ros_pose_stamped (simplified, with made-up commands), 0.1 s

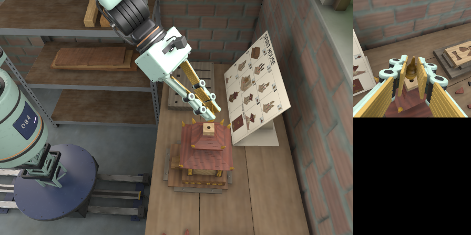R 867 -121 357, 65 -36 -67, -49 -87 -1, 19. Camera 812 -578 941, -5 59 -81, 100 6 -2
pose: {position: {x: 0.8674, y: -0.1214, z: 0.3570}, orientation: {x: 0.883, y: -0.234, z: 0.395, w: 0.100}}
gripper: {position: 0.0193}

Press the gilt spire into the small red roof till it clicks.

pose: {position: {x: 0.8649, y: -0.1261, z: 0.3469}, orientation: {x: 0.881, y: -0.236, z: 0.395, w: 0.106}}
gripper: {position: 0.0000}
